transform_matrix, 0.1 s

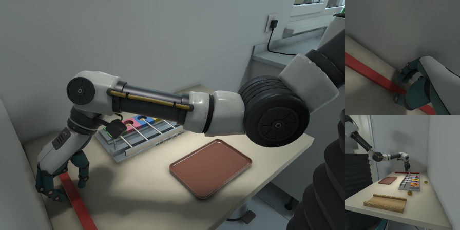R 595 -130 35, 0 0 -100, 71 71 0, 29, tips 15 25 125, 23 69 125, 6 69 125, -10 40 66, -21 39 60. Base. Camera 353 166 425, 8 -85 -53, -99 -10 2
matrix: -0.706 0.708 0.001 0.595 0.708 0.706 0.002 -0.130 0.001 0.002 -1.000 0.035; gripper: 0.029; thumb: 0.015 0.025 0.125; index: 0.023 0.069 0.125; middle: 0.006 0.069 0.125; ring: -0.010 0.040 0.066; little: -0.021 0.039 0.060
base: 0.000 0.000 0.000

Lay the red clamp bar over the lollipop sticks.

matrix: -0.706 0.708 0.000 0.594 0.708 0.706 0.002 -0.132 0.001 0.002 -1.000 0.024; gripper: 0.020; thumb: 0.015 0.030 0.125; index: 0.024 0.065 0.126; middle: 0.006 0.064 0.125
